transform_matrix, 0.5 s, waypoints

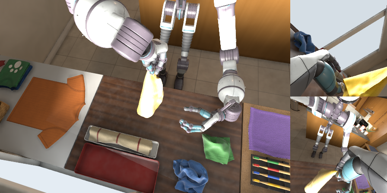R 714 4 1238, 12 -3 -99, -90 43 -12, 0, tips 19 52 153, 30 66 155, 6 62 155. L 747 175 928, -10 -99 5, -99 10 -1, 50, tips 22 -23 153, 30 -93 155, 6 -93 154. Base. Camera 1102 118 1812, -42 -17 -89, -26 96 -7
right matrix: -0.426 -0.897 0.120 0.714 -0.904 0.426 -0.025 0.004 -0.029 -0.119 -0.992 1.238; gripper: 0.000; thumb: 0.019 0.052 0.153; index: 0.030 0.066 0.155; middle: 0.006 0.062 0.155
left matrix: -0.002 -0.995 -0.104 0.747 0.054 0.104 -0.993 0.175 0.999 -0.008 0.053 0.928; gripper: 0.050; thumb: 0.022 -0.023 0.153; index: 0.030 -0.093 0.155; middle: 0.006 -0.093 0.154
base: 0.000 0.000 0.000

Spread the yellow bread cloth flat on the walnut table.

right matrix: -0.705 -0.707 0.054 0.714 -0.707 0.707 0.024 0.006 -0.055 -0.021 -0.998 1.259; thumb: 0.025 0.082 0.140; index: 0.029 0.043 0.145; middle: 0.007 0.050 0.149
left matrix: -0.015 -1.000 -0.018 0.735 0.148 0.015 -0.989 0.158 0.989 -0.017 0.148 0.937; thumb: 0.022 -0.022 0.153; middle: 0.006 -0.093 0.155
